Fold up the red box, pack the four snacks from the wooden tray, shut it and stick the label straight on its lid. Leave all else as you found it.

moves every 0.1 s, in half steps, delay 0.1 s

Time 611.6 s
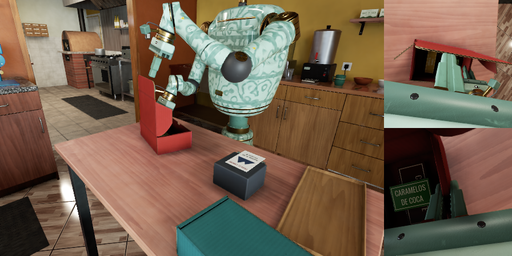C521 R454597494456587476452500588009e497565576 L458532452462593498454483587000e530520418

L499502498
L496508495
L495516494500498500500
L491520492
L493520495500498500500
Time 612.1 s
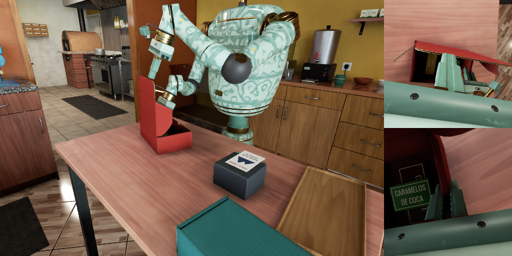C521 R454597494456587476452500588009e497565576 L457534451462593498453483587000e530521419

L508520503500498500500
L526522512
L536530517e520522493
L538538520502500496500e523530496
L538552520
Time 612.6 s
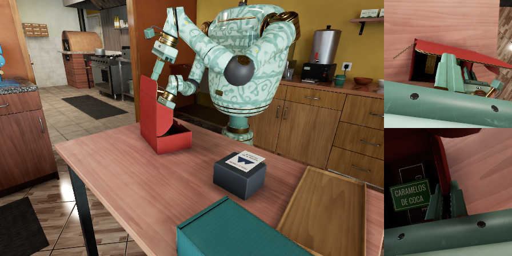C521 R454597494456587476452500588009e497565576 L461535453460592497453483586000e533523418

L534560518
L529562515
L523562512500500500500
L512566505497498508500e542568525
L501568502490496519500
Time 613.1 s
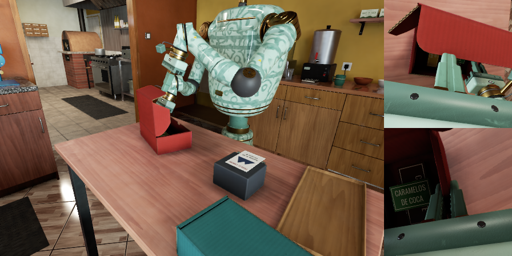C521 R454597494456587476452500588009e497565576 L469548457461592497452483586000e539533418

L489564496487494527500
L479558491485494531500
L469548485485494531500
L470538484487496525500
L503516492497500503500
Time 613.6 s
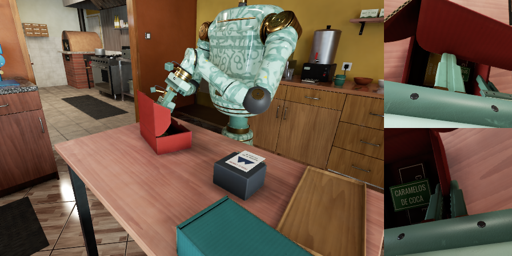C521 R454597494456587476452500588009e497565575 L465563455443581485452482586000e552548425

L547496499508504482500
L580486486515506466500
R497504503502502499531 L592486463516506457500e522466449
L583492431512506458500e532452436
L565498416505504466500e537454439
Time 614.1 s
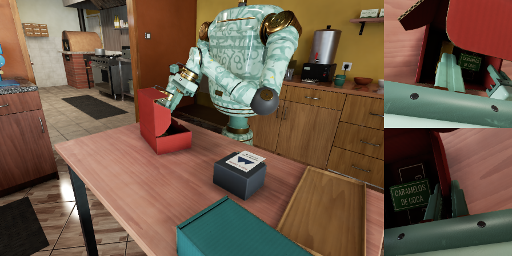C521 R454597494456587476452500588027e497565576 L477563451455589492452484586000e557546419

Re468488509 L540502439503502479500e527470464
R500498500e439476518 L516500476
Re425466520
Re425462517 L500500500499500498500
Re425458511
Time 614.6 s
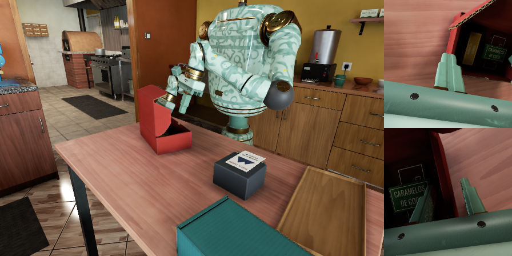C521 R454597494456587477453500588040e488561578 L486563440470595496452489587000e562539411

R502496499e430456507 L502500496
R504478505e451468505 L515502466499500490500
R508454509500498500500e475482505 L528504426502502477500
R510428518502498496500 L501506412507502471500
R505412527502498490500 L455510423509502471500
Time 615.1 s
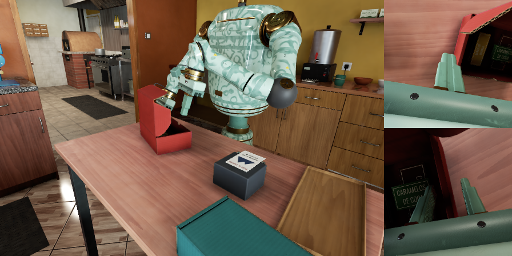C521 R455593495456587477453500588040e474552580 L489564432477597496452492587000e564536408

R484422548507498478500e466466524 L417514455509502474500
R462442569514498467500e449446539 L403514485509502479500
R448452571516498460500 L422514522505500488500
R439454561516498457500 L451514547
R430456523516498463500 L477508541e474512528
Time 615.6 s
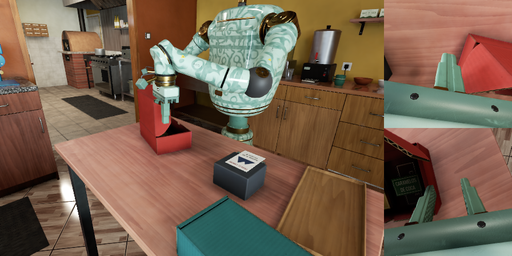C521 R449576508476596483452503588040e464542587 L472567423498600505452494587000e544530413

R421462481514498470460 L493504519
R431474444512498477500
R450484427508500482500
R484498429505500490500
R515506440
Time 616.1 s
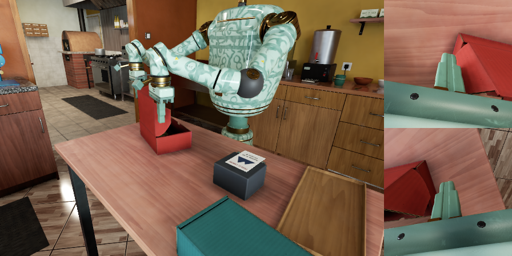C521 R431568503502600495452505587000e453530573 L469568428498600505452495587000e541532417

R523508462e510510465
Re507510484
R503502497500500500500
hold
L500498500
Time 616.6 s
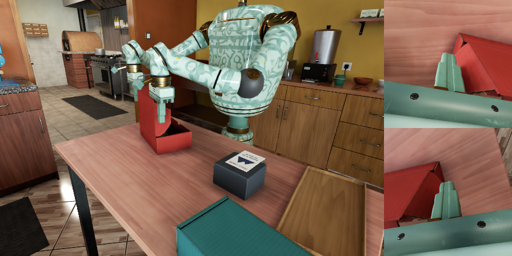C521 R434569494503600496452505588000e454530564 L469568429498600505452495587000e541532417

hold
hold
hold
R503498503
hold
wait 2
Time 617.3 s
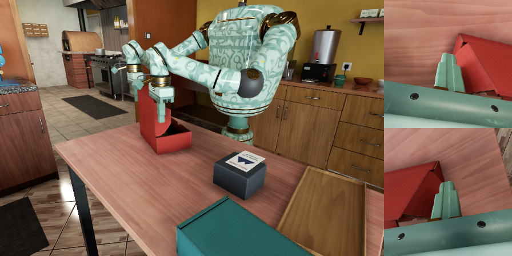C521 R434569495503600496452505587000e454530564 L469568429498600505452495587000e540532417

R510516499 L502516506
R516532500 L505532509
R517536501 L508534509500502500500
R512526505 L509526508
R520516512 L522520513
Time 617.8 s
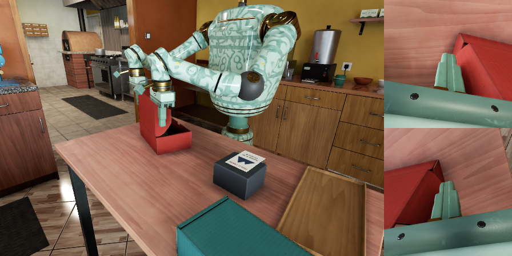C521 R436574494503600496452505587000e456533565 L470573430497600505452494587000e542534418

R533510520 L537520518
R538512523 L542522522
R535512523503502500530 L541522520496500495530
R528512518 L534522515
R522510513503502497540 L527520513498500494540
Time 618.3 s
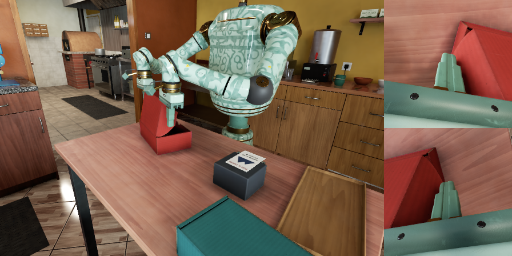C521 R444576499502600495452506587003e457536571 L477574434495600506452492588009e549537415

R515508508503500497523 L521518509498500494523e508510503
R511508507 L515516505e505508506
R511508507 L515516505e504506505
R515510508 L516518507
R522514513 L523522512
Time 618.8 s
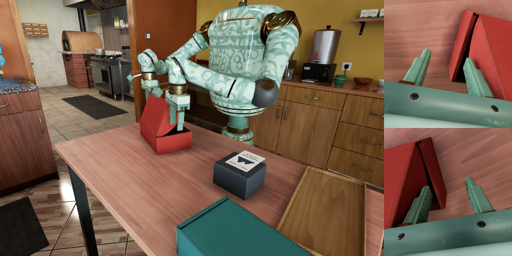C521 R449578501503600495452505587053e458537574 L482576437495600506452493588052e553539415

R529518515e514518517 L531526515
R534524518 L537532518
R537530518 L538536520
R534532518 L534538518
R529530515500500500460 L530536516499500496460
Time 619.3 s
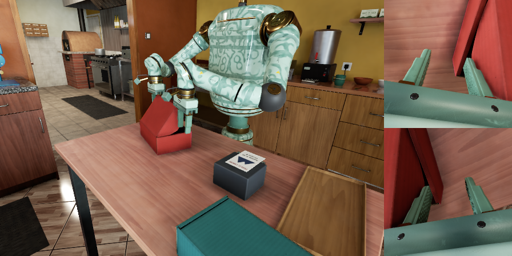C521 R456583505503600496452505588053e462541578 L489581441495600505452493588053e559542415

R522524513500500500460 L525532513499500496460
R515518508500500500460 L518524508499500496465
R510510505500500500483 L510514505
hold
hold
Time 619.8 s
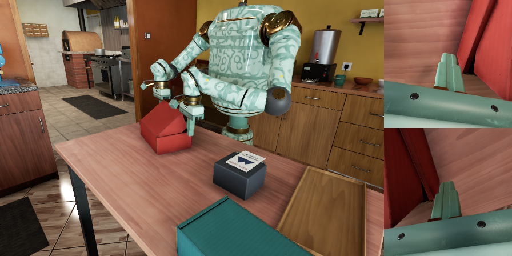C521 R461589508503600496452505588000e465545582 L494588443497600505452494588000e564545416

R498500501
hold
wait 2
R482480492500500494500
R462458483499500490500
R441434474498500486500
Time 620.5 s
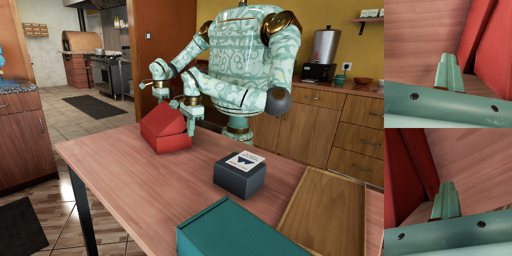C521 R459586507505600496452506588000e464544581 L495588444497600505452494588000e564545416

R436424465497500481500
R450428445497500481500
R476446423498498483500e480464415
R512474406498498489500e502486404
R541496397498500494500e517500403
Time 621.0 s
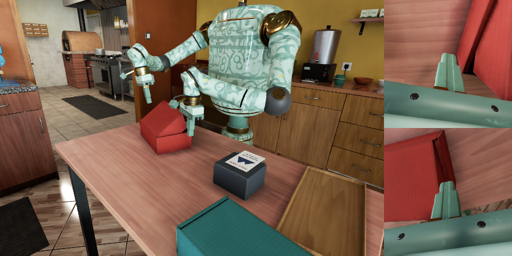C521 R448570493520598495453514587000e455532567 L494588444497600505452494588000e564545416

R556510394499500496500e530504403
R559514397497500497500
R554522425499500498500
R546530458
R528526487
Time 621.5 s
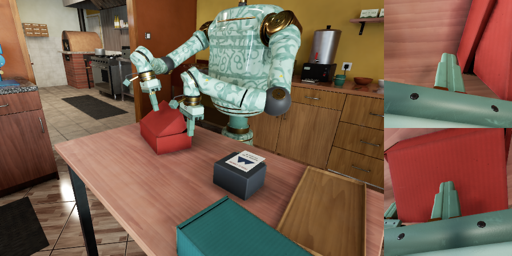C521 R461573470524597494453516587000e462532544 L494588444497600505453494588000e564545416

R513514497497500500500 L502498499501498502500e505506503
R504506502 L509480492509498511500e533504493
L516460491518498524500e565500484
L526444509528496539500e596502486
L531436539535492547500e616510503
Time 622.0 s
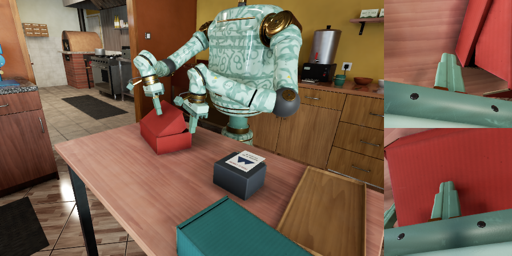C521 R463576469524597493453518587000e464535543 L496583442485598513453481586000e570546415

L531440573536490551500e617524529
L522446597532488549500e602536555
L495462607528488542500e557552575
L462474606521488534500e509560590
L438488600516488525500e474562596
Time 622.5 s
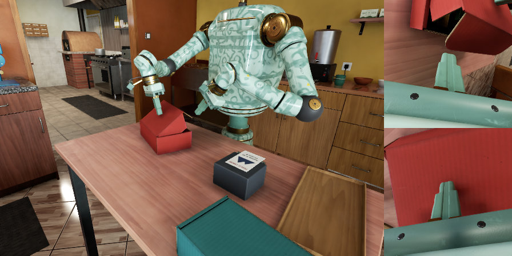C521 R464576469524597493453518587000e464535543 L500570463446577534461442572000e595553424

L432494593514490520500e460552595
L439496579511492516500
L449500560509494513500
L456518525
L459536495
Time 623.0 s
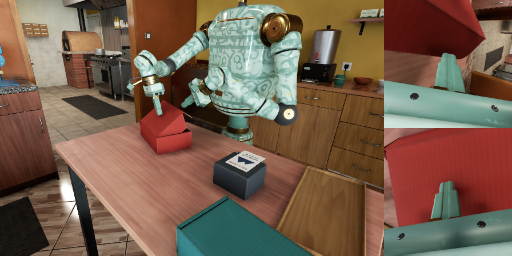C521 R464576469524597493453518587000e464535543 L485570482433565536466430562000e587565446

L466534485
L475522487
L481514490
R501504502 L484514490
R505510503 L495522497
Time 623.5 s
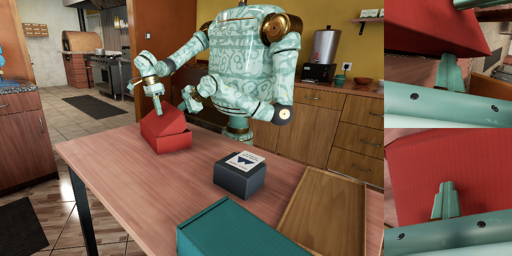C521 R464576469524597493453518587000e464535543 L477576479433564537466429562000e582565446

R511518507 L507532505
R512524508 L513536510
R511524507 L514534507
R507518505 L508522503
hold
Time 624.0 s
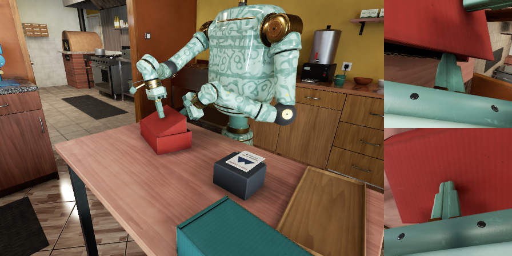C521 R466580470524597493453518587000e465537545 L479585480433564536466430562000e586565447

hold
hold
R503510500 L522488492497502497500
R505516503 L546476479496504493500
R505522503 L560470454491506489500
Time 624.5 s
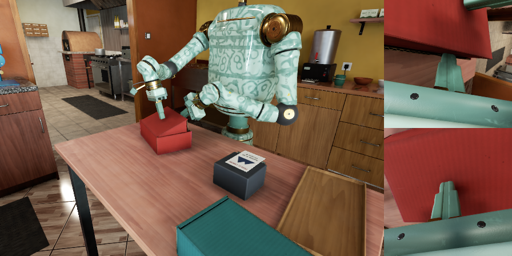C521 R466582470524597493453518587000e466538545 L482584479434566536466431563000e588565447

R505526503 L561474430485506486500
R505528503 L554480409480504486500e527464427
R504528502 L544486401478502487500e525460431
R501524502 L534490410480500489500e520462441
R501520502 L527494430484500490500e515466453
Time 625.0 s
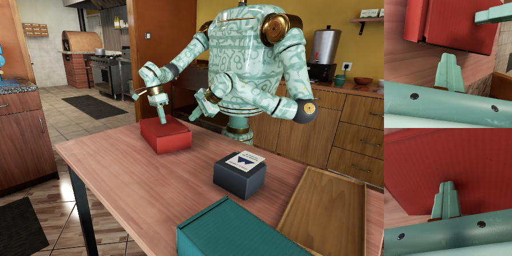C521 R467587471524597493453518587000e468541546 L495578461442576529461443573000e595557431

R500516500 L516498460e509480474
R500516500 L505498485
R500516500
hold
hold
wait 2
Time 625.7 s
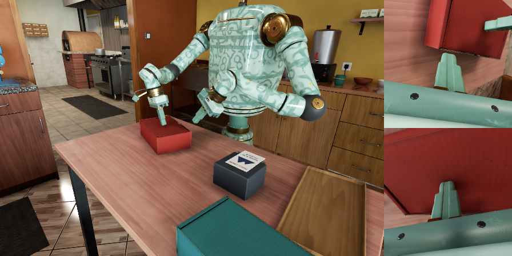C521 R467589471524597493453518587000e469541546 L499577452445580523459450576000e597552424

L497500497
hold
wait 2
R501488502 L504504489485504497536
R498462501503506500500 L510506478468510493500
R491446505504528502500 L517506467452514491500
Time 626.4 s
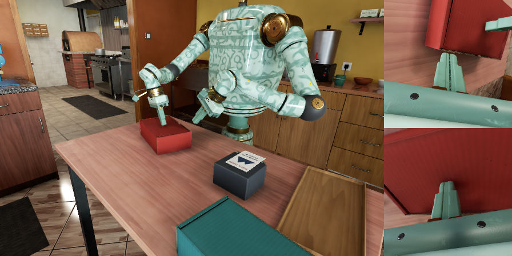C521 R468588471524597493453517587000e468541546 L499578451446581521460453578015e597552424

R484448509507552502500 L521506461441516490500
R481462511508564501500e480486517 L525506458437518488500
R479474510508566501500 L523504456437518488500
R478482511508566501500 L522504455437518488500
R478484511508564501500 L522502458437518488500
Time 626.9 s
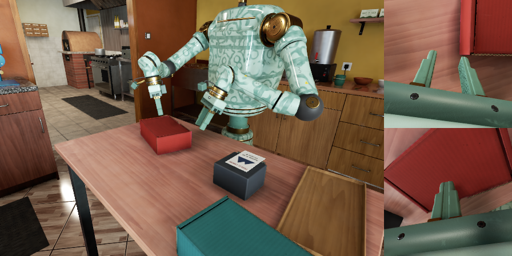C521 R464577473519598490494512599000e463537549 L504579441455588485470501595036e593551421

R478486511508564501500 L523500459437518488500
R478486511508566501500 L525498458436518489500
R478484511508566501500 L530498458437518488500
R479486513510566499500e488486508 L536498459437518488500
R478486514510566499500e488484505 L544498459437518488500
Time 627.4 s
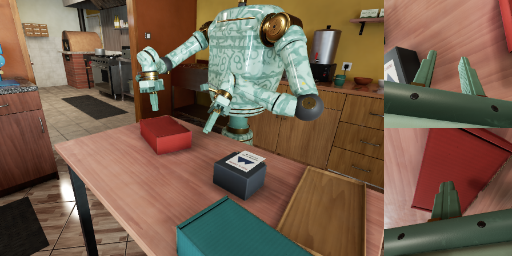C521 R457574476511599488550505587000e458533553 L510580430458572445489556582036e594551421

R479486513508564501500e487482506 L556498460437518488500
R482486510507554502500e488482505 L572496462441516490500
R487490509507542502500 L591496464447514490500
R492494507506524500500 L603498470458512491500
L610498477471508493500
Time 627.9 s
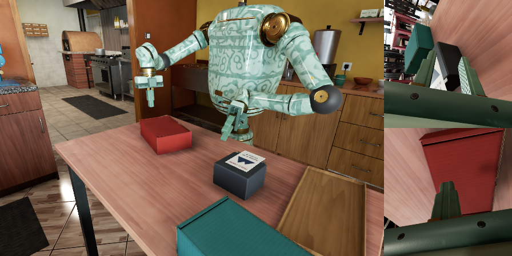C521 R452570479505600491586500551000e455528555 L527579420454539421507591541036e604542414

R501500502500502500500 L612498483482504497500e558440482
L610500484486502499500
L595500487489502499500
L573500490490502498500
L542500493
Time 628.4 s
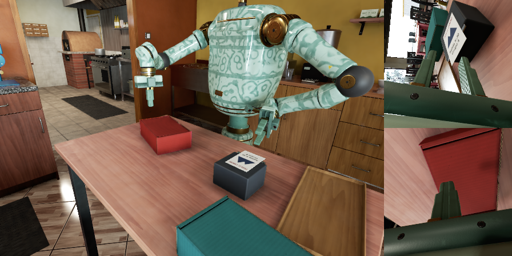C521 R452570479504600492588500547000e455528555 L555579415450526417512597523036e618527410

L514500498
hold
hold
hold
hold
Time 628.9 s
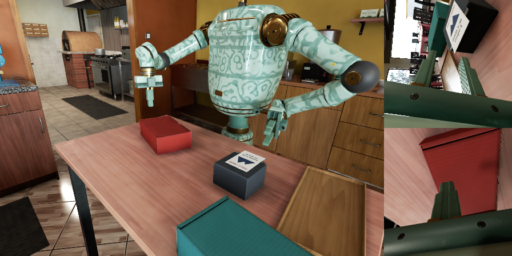C521 R452570479504600492588500547000e455528555 L560579415450524417513597521036e620524410

L501500502
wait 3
L481522484492520507500
L461544467488538510500
L448546452488536510500
L446534449494524505500
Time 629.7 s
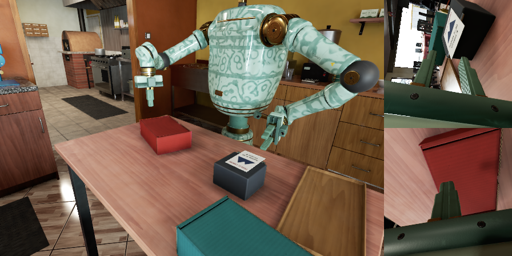C521 R452570479504600492588500547000e455528555 L556583411439518423511598514036e618524409

L456520458497512503500
L472508474500504500484
L488502489
hold
L500498500
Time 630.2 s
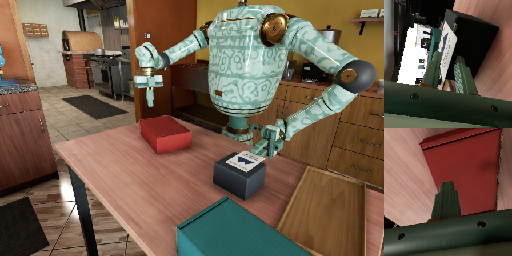C521 R452570479504600492588500547000e455528555 L546588402430514430510599510020e614524406

L500498500500500500480
hold
L501504502
L507500508502500499500
L513494512
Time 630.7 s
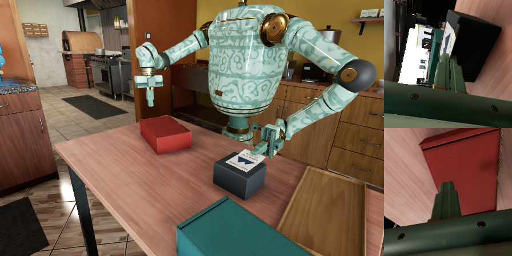C521 R452570479504600492588500547000e455528555 L546587402430513430509599509000e615523406

R500498500 L518482518
L520470520
L525460526e509474492
L527448532
L510440549500502500500
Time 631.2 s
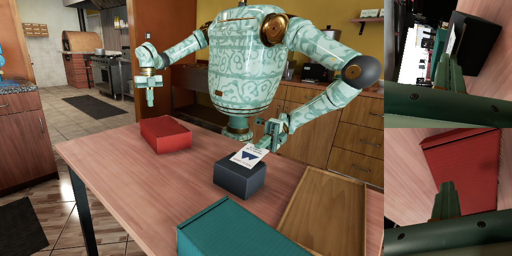C521 R452570479504600492588500547000e455528555 L551582406430514430510599510000e617520406

L488442566498504501500
L449462573498508504500
L421488573498510504500
L404500572500510503500e451584523
L402504573498510501500e440584525
